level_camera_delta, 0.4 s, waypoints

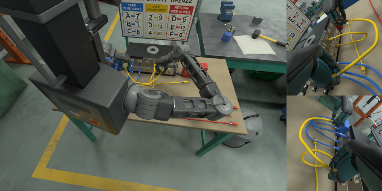R 122 682 687, 6 100 5, -89 3 46, 11, tips 14 30 125, 23 55 125, 7 58 126, -10 43 55. L -123 685 722, -2 100 7, -92 1 -40, 11, tips 14 -30 124, 24 -54 126, 6 -58 125, -10 -43 56. Base. Camera 1652, 0 82 58, 100 0 0

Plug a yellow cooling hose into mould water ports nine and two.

R411521552498464499489t502517495i499493498m499492496r500499501 L429539549499547499489t502486496i498509497m500505498r500500500 B500500500
